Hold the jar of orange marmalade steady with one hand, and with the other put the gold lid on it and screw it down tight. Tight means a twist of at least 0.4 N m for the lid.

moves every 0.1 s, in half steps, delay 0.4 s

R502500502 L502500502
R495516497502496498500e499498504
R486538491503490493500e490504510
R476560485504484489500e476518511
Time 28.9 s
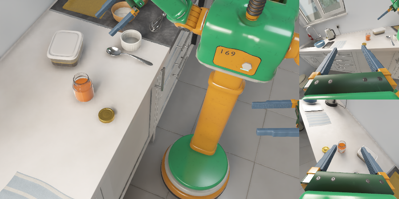C555 R463675446429557460444488582080e497617427 L568669353402519508511516598080e642696376

R469578482505480485500
R465588479506478482500
R464590477506476482500
R470584474507478484500
R474574475507480486500
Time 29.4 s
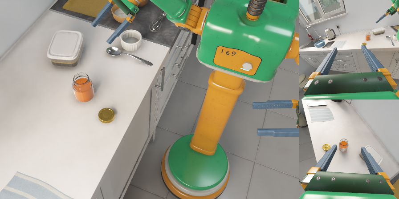C555 R459685444436562455436490576080e495619429 L568669353402519508511516598080e642696376

R479560478506484489500
R485546479504488491500
R493528485503492495500
R499510494502498498500
R502502502
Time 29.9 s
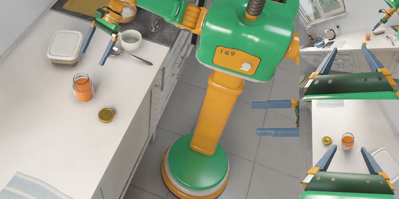C555 R450707437458573446420498560080e485629432 L568669353402519508511516598080e642696376

hold
hold
hold
hold
R503498503
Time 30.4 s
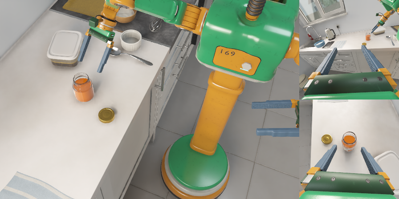C555 R448713434463575446418500557080e483633432 L568669353402519508511516598080e642696376

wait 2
R502502498
R493518487
R485534477
R479548468
R475554462
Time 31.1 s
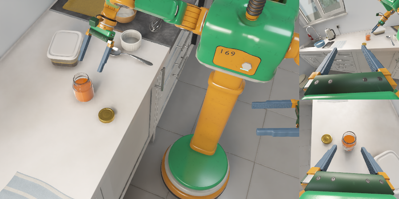C555 R448712434463575446418500557080e483633433 L568669353402519508511516598080e642696376

R475552462
R479546468
R482538473
R487530480
R494516489
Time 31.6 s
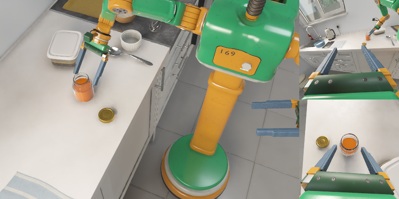C555 R443724426463575445418501557080e481637433 L568669353402519508511516598080e642696376

hold
hold
hold
R502500502500500500460
R502500502500500500460
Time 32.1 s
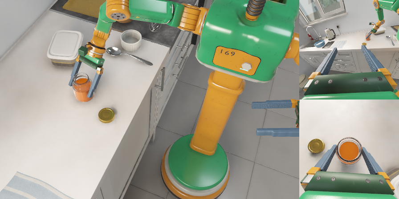C555 R439732420463575446418501557080e478643434 L568669353402519508511516598080e642696376

R502500502500500502460
R502500502500500500490
R502484502500496500490 L493502504
R504454501500490500490 L475504508
R506422499500484500500 L457506511502498502500
R507402496498480500500 L448508514504498501500
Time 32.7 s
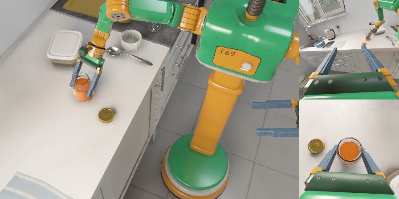C555 R439732420463575446418500557071e478643434 L568669353402519508511516598080e642696376

R507390496498478502500 L440510515504500501500
R507388496498476502500 L434512517504498501500
R515394484498476500500 L430512518504498501500
R529404465498476500500 L429510520504498501500
R547428443498476502500 L430510518506498501500
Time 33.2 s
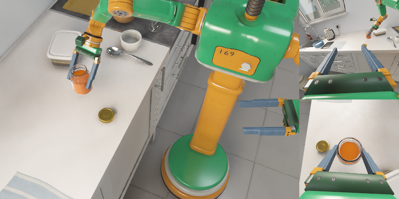C555 R439718420469576443412501548071e482636430 L558670355402519508511514598080e639697375

R565460422496476501500e549468463 L432510515
R572482410496476501500e548476459 L432512515505498503500
R574488410498474500500 L430512518505498503500
R575490412498474498500 L428512518504498501500
R575494414498474498500 L428514518504498499500
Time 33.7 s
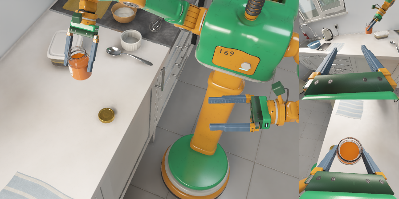C555 R445693414481576438404500529071e492624423 L538674360402519508510509599080e627699371

R575494412498474498500 L432516517506498501500
R577494411498476498500 L438520514506498501500
R575494414498476498500 L445526512504498501500
R569494421498478500500 L455528510502498502500
R559494434498480500500 L467530507502498502500
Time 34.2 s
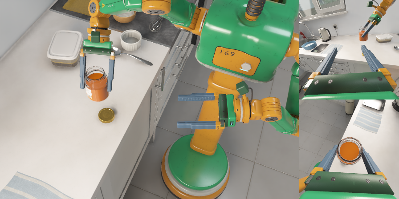C555 R463691390495576435400499507071e506620410 L518678363402518508509505599080e611701371

R548494450498484498500 L479528505
R532494468498490498500 L489520505502498500500
R517494486 L497510503
hold
hold
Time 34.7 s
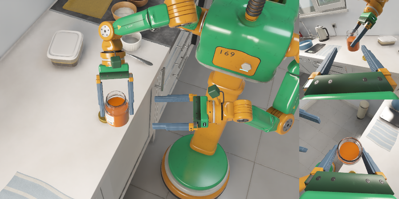C555 R480691368508576436401500487071e520622401 L503685366402517507508501600080e601703375

hold
hold
hold
L507498503
R505496503
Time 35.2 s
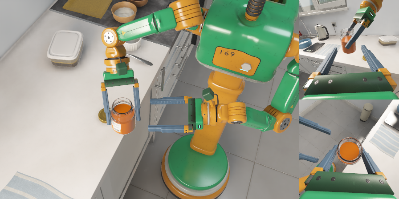C555 R484691363512575435401501483071e522622400 L501688366402518507507500600080e601703376

hold
L505500503
hold
L502500502
L482504502
L460510503
R502496502 L441514503
L431514503
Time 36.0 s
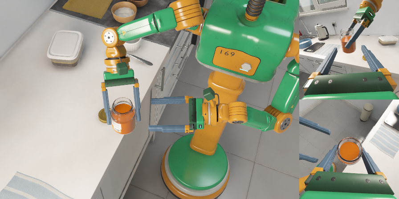C555 R484691363512575435401500483071e522622400 L502688366402518507507500600080e601704376

L431512505
L438512508
L450508507e460470496
L464506506e471470490
L482502502
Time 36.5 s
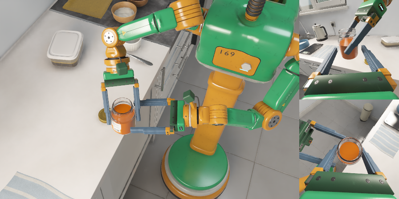C555 R484691363511575435401500483071e523622400 L487691367402518507507500600080e592700377

hold
hold
hold
L505500503500500500460
L503500503500500500460
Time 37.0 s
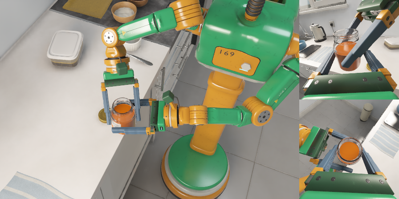C555 R484691363511575435401500483071e523622400 L476693368402517507507500600080e583694377

L503498503500500500460
L505498505500500500490
L505498505500500500490
L505498505498500500490
hold
hold
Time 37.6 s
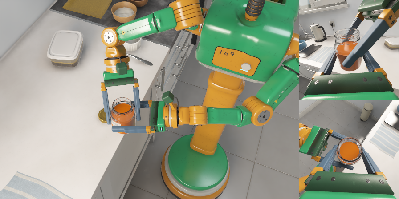C555 R484691363512576436401501483071e523622400 L476694367402518506507500600070e583693377

hold
hold
R505496503
hold
L505498503500500500500
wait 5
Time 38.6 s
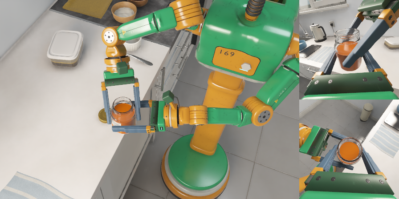C555 R484691364512575435401501483071e523622400 L476693367402518507507500600070e583694377

R505498503500500500510
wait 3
R503496505
R499476523
R495452542
R493432559
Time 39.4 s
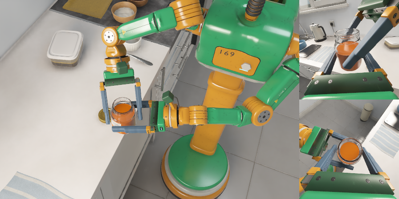C555 R484691364512575435401501483080e523622401 L476694367402518507507500600070e583694377

R491430572
R484460577
R476502575
R469548562 L502498502
R468582548502498502500
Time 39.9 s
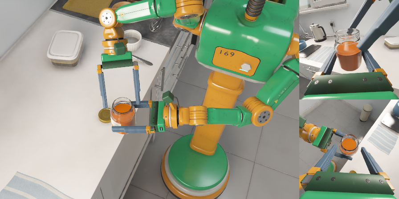C555 R482679373511575435401500483080e523617405 L476694367402518507507500600070e583693377

R470598539
R472598539
R473598543
R475598542504500501500
R474598541
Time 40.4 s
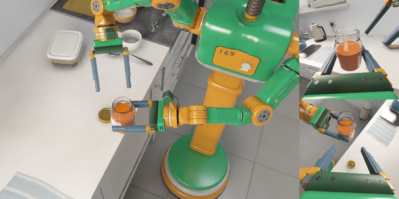C555 R474688389512574434402500482080e510616412 L476694368402518507507500600070e583693377

R475598534
R482594522503500503500
R492586510
R498570502
R503554497
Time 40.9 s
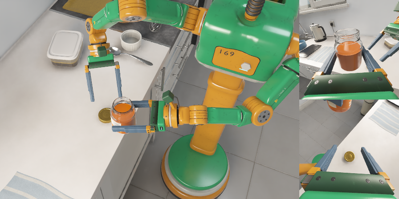C555 R466714398514575435402501481080e489631417 L476694368402518507507500600070e583694377

R504528499
R502508502
hold
hold
R504500501
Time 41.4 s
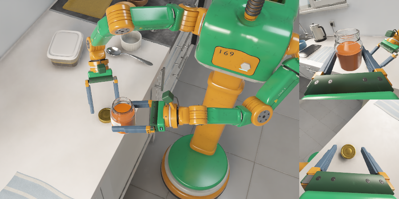C555 R464733399513575435402500481080e481646422 L476694368402518507507500600070e583694377

R504504501
R505508503
R503510503
R502510502
R502508502
R505508503
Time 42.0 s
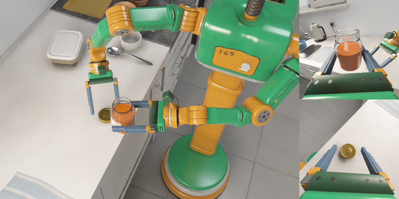C555 R464735399513575435402500481080e480647421 L476694368402518507507500600070e583694377

R505508503
R502508502
R502508502
R504508501
R504508501
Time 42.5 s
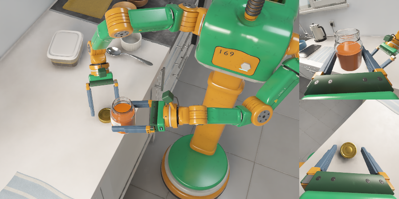C555 R464738399513575436402500481080e480649422 L476694368402518507507500600070e583694377

R502506502
R502504502
R504504501
R505506503
R505506503
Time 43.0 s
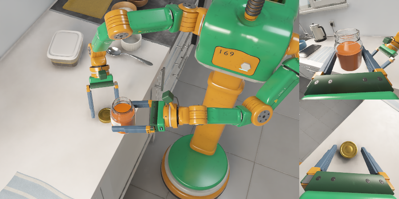C555 R464740399513575435402500481080e479651423 L476694368402518507507500600070e583694377

R504498501 L505498503
hold
hold
hold
hold
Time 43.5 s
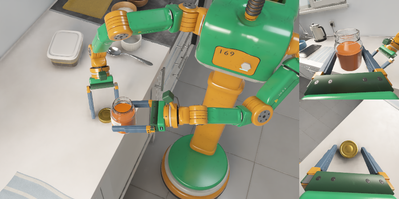C555 R464741399513575435402500481079e479653423 L476694368402518507507500600070e583694377

hold
R502498502500498500460
R502496502500498500460
R503496503500500500460
R504498501500500500490
R504498501500500500490
R504498501500500502490
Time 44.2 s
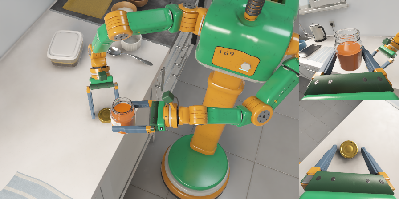C555 R464741399513575436402500480074e479653423 L476694368402518507507500600070e583694377

hold
R504492501
R504466501498496500500
R506436501498492500500
R510414498500490498500
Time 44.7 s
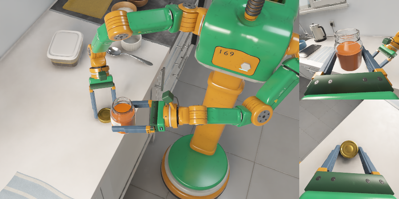C555 R464741399513576436402500480060e479652423 L476694368402518507507500600070e583694377

R511400494500488498500
R514396489498486498500
R517398484498484498500
R518398482498484498500
R520398479498486498500
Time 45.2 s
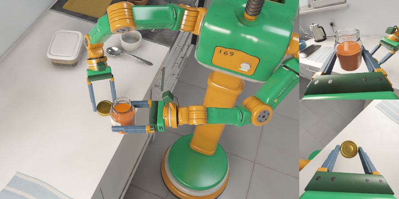C555 R465727399516576437403500475060e482643420 L476694368402518507507500600070e583694377

R520398477498486498500
R520398477498486498500
R521398475498486498500
R521400475498486498500
R523410472498486498500
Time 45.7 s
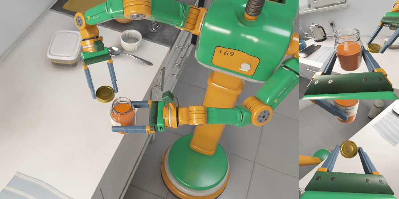C555 R468700394524576440407500463060e493627416 L476694368402518507507500600070e583694377

R524426470498488498500
R525452466498490498500e513490501
R525474466498492498500e509492502
R518490478e503496503
hold
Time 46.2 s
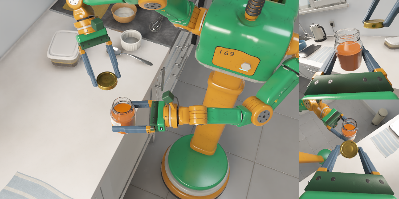C555 R472674387531576443412500452060e502619416 L476694368402518507507500600070e583694377

hold
R503498503
hold
R508498498
R518498480
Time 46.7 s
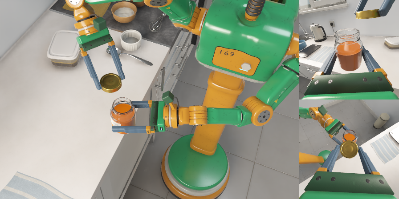C555 R475670381534575444414500448060e505616416 L476694368402518507507500600070e583694377

R530498459
R538498449
R540500448
R530508461498500500500
R519516475
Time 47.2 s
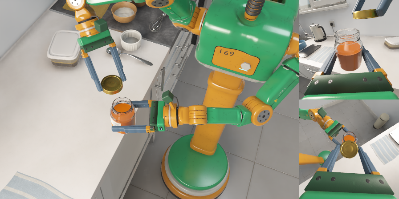C555 R476670378534575444414500448060e506616415 L476694368402518506507500600070e583694377

R510512492
R506504501
hold
hold
hold
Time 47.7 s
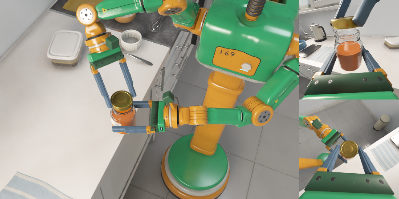C555 R483672367534575444414500448060e513617409 L476694368402518507507500600070e583694377

hold
R504504501
R505510503
R503512503
R502508502
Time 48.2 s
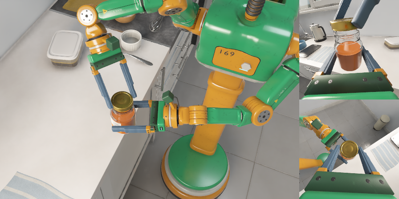C555 R483672367534575444414500448060e513617409 L476694368402518507507500600070e583694377

R503504503
R505502505
R507502505
R509502504
R509502502
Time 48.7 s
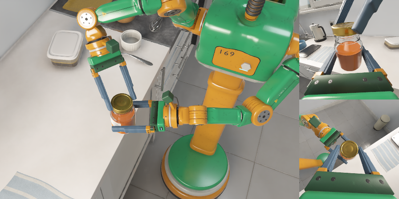C555 R483675367534575444414500448060e513618408 L476694368402518507507500600070e583693377

R508502500
R506504499
R504502499
R502500500
R500500502
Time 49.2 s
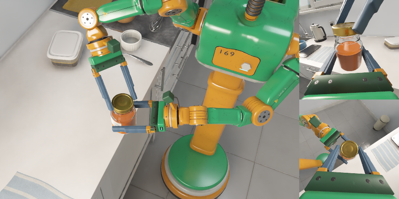C555 R484675367534575443414500448060e513618408 L476694368402517507507500600070e583694377

R501502504
R501504506
R504504507
R507504505
R507504505
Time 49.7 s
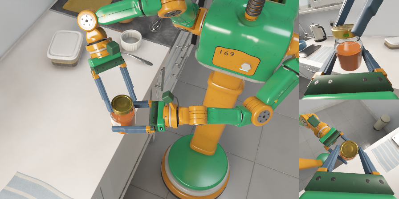C555 R483676367534575444414500448060e513618408 L476694368402518507507500600070e583693377

R507504503
hold
hold
hold
hold
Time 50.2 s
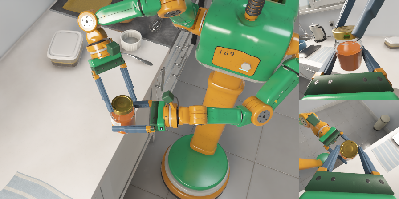C555 R483677367534575443414500448060e513618408 L476694368402518507507501600070e583694377

R504502501500500502516
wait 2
R505500503
R505500503505496503500
R505500503514490509500
R505502503524482517500
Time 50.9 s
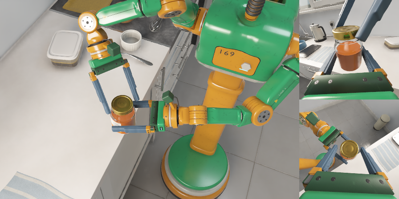C555 R483677367534575444414500448076e513618408 L476694368402518507507500600070e583694377

R505502503532476526500
R505502503536472531500
R503502505536472533500
R503504505534472533500
R501504506531472536500
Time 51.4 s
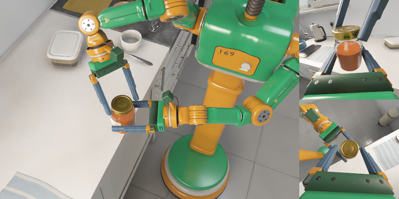C555 R483678368532585458420500440076e514620405 L476694368402518506507500600070e583694377

R501502504524472534500
R503502503516474525500
R503500503509480514500
hold
hold
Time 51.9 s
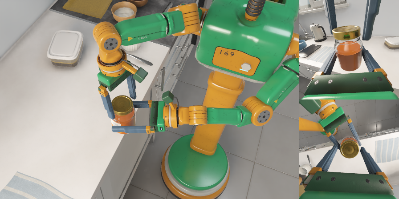C555 R483679368508599494439500421076e522625398 L476694368402518507507500600070e583694377

R505500503500500500500
hold
hold
hold
hold
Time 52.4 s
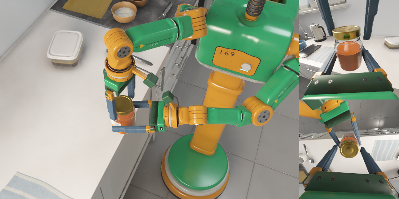C555 R483679368500600500449500414076e526626396 L476694368402518507507500600070e583693377

R505500505
hold
hold
hold
R505500503500500500460
R503500503500500500460
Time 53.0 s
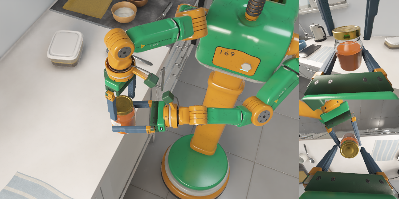C555 R483679368500600500449500414076e526626396 L476694368402518507507500600070e583693377

R503500503500500500460
R503500503500500500490
R505498503500500502490
R505498503500500502490
hold
hold
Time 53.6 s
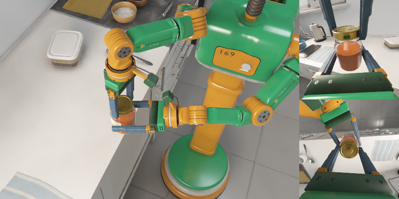C555 R483679368500600500449500414060e526626396 L476694368402518507507500600070e583693377

hold
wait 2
R505500505500528500500
R505500505500558500500
R505500503500582500500
R505500503500600500500
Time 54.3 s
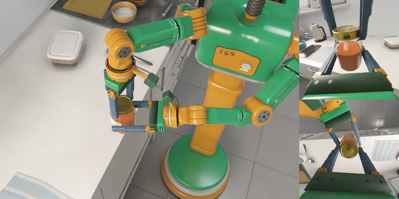C555 R483679368500600500449500414060e526626396 L476694368402518507507500600070e583693377

R505500503500608500500e493504497
R505500505500610500500
R505500505500610500500e494502499
R505500505500612500500
R505500505500610500500e496504499
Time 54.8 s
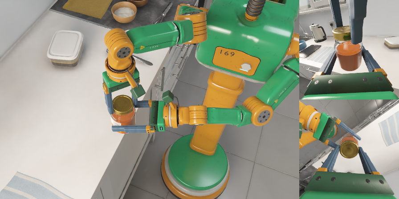C555 R483679368500600500407500464060e526628395 L476694368402518507507500600070e583694377

R505500505500610500500e494500501
R507500503500612500500
R507500505500612500500e495502497
R507500505500610498500
R505500505500610498500e494500499
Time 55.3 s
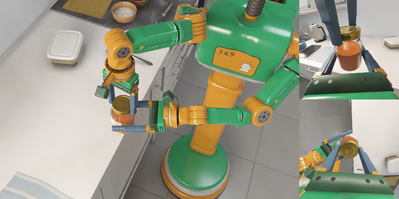C555 R483680368500600500420500560060e526628395 L476694368402517507507500600070e583694377

R505500503502610498500
R505500503502610498500e491506498
R507500503502610500500e496500501
R507500505500610500500
R507500505500610498500e494502499
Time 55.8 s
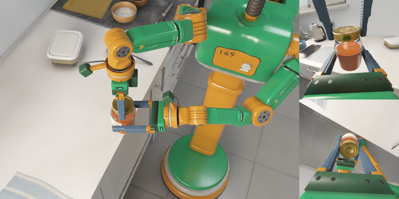C555 R483680368500600499510501600060e526628395 L476694368402518507507500600070e583694377

R507500503502608498500
R505500503502600498500
R505500503500590498500e492500500
R505500503500580498500
R505500503500570498500
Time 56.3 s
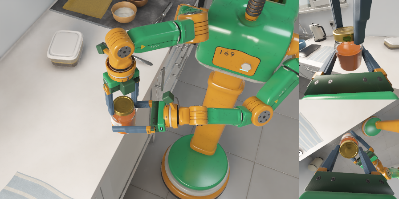C555 R483680368500600499590501544060e527628395 L476694368402518507507499600070e583694377

R505500503500556498500
R505500503500546498500
R504500501500538500500
R504500501500528500500
R504500501500516500500
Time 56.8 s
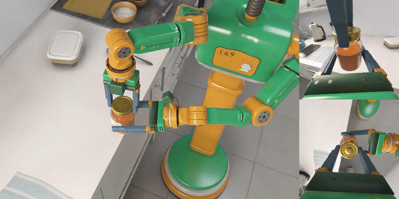C555 R483680368500600499596500471060e527629395 L476694368402518508508499600070e583693377

hold
R505498503498506500500
hold
R504500501
R504500501500504500520
